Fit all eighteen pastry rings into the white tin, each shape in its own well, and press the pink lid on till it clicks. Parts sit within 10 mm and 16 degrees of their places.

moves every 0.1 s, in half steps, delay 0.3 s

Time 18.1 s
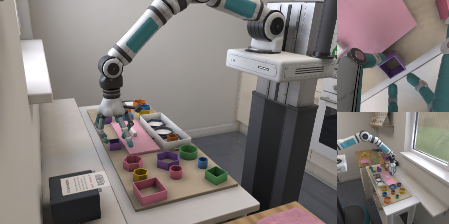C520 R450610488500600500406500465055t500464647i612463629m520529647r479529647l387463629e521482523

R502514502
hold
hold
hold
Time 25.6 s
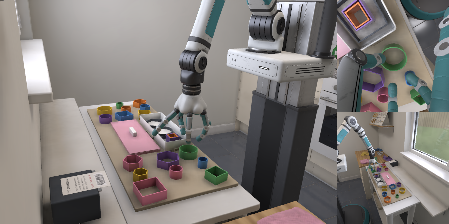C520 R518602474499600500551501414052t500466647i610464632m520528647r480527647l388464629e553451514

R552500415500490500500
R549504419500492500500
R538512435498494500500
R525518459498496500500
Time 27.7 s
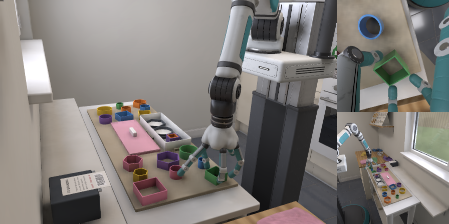C520 R537614440500600499562500422065t500460647i610464632m524533647r476532647l388464629e562467492

Rt500504500i503499497m497496500r502497500
Rt500506500m496495500r503496500
Rt500506500r503496500
Rt500506500m496495500r503496500
Rt500506500m496495500r503496500
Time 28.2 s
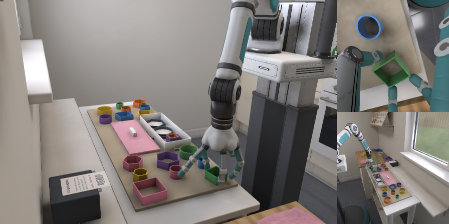C520 R537615440500600499562500422065t500460647i610464632m524533647r476532647l388464629e562467492

Rt500501500m499498500r503496500
Rt500503498i502499498m499497498r501499499l501500501
Rt500503498i501500499l503501503
R499484504
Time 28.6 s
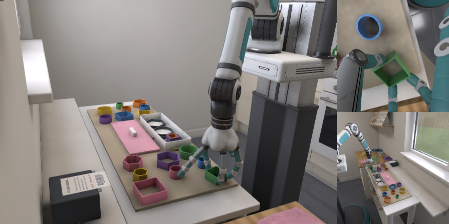C520 R537615440500600499562499422051t500467648i609464632m519527648r480528647l388464629e562467492

R500462502i501500499l504501504
R499438508
R493420519500502500500
R479430541500506500500i502499498m499498500r500498500l500500499
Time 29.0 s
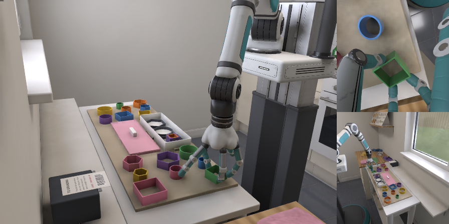C520 R537612440500600499562499422051t500466647i608465634m519527647r480528646l390464632e562466492

R465460567500508498500
R455484584502510498500
R452494590502512500500
R451498592502512500500
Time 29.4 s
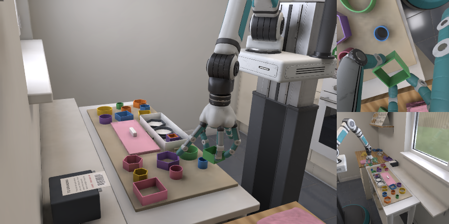C520 R534599446500600499560499420052t500467647i607465634m519527647r480528647l393465634e564456500

R452498590500512500500
R454498590500512500500
R454498590502512502500
R454500590502512502500
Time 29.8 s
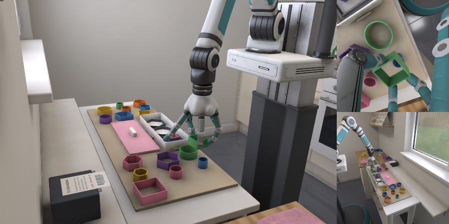C520 R523598465501600500553499415052t500467647i607465635m519527647r480528647l395466636e559451509

R452498590500510500500
R454500586500508500500
R459508581502508500500
R468516562
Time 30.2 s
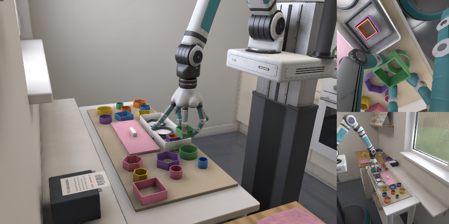C520 R513598484500600499545499411052t500467647i607465635m519527647r480528647l395466636e553448519

R480524539
R491522519
hold
Rm500497499r500498499
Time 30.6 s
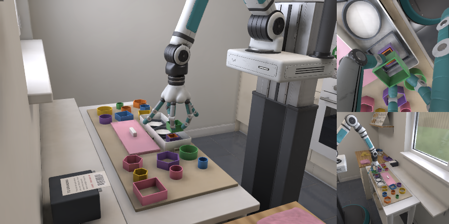C520 R505600499501600500541499409052t500467647i607465635m519527647r480528647l395466636e546448526

hold
hold
R500506502498502502500
R498514502497504504500
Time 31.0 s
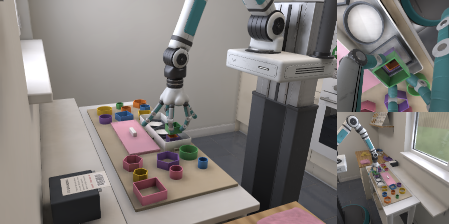C520 R504603501500600500541500409052t500467647i607465635m519527647r480528647l395466636e544450526

R498516502498502502500
R500514502
R502514502
R502514502
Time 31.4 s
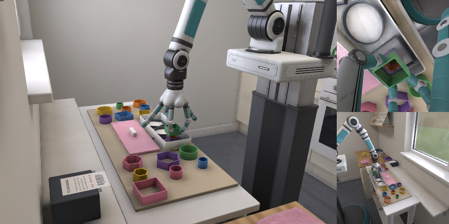C520 R504604501499600499540500408051t500466647i607465635m519527647r480528646l395466636e543451526

R502516502
R500518502
R500518502
R502518502
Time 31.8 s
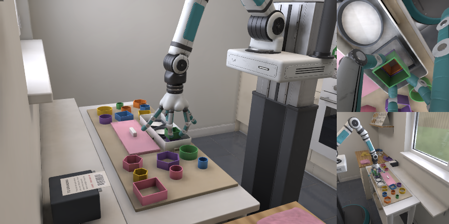C520 R504608500499600499540499408051t500466647i607465635m519527647r480528646l395466636e541453525

R502514502
R500508502
R500504502
hold
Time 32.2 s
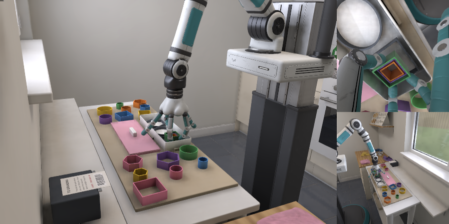C520 R504613500499600499540499408051t500466647i607465635m519527647r480528646l395466636e539456523

R502498502
hold
Rt500502500i502499498l496499497
Rt500501500i501500499m500499500r500499500l499500499
Rt500500499i501500500m500501500r500501500l501500500
